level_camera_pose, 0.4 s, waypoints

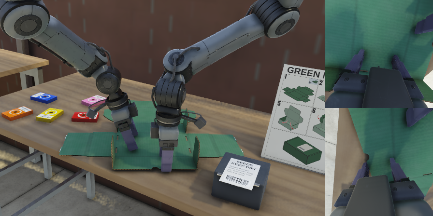R 34 504 817, -1 100 6, -7 -6 100, 62. L -69 506 934, 35 94 2, 6 0 -100, 80. Base. Camera 525, 2 39 92, 100 -5 0
R508626454499600506493494600062 L483627484535594502506500400080 B500500500

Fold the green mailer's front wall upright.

R509621457499600507493493600060 L483630481534594503506501400080
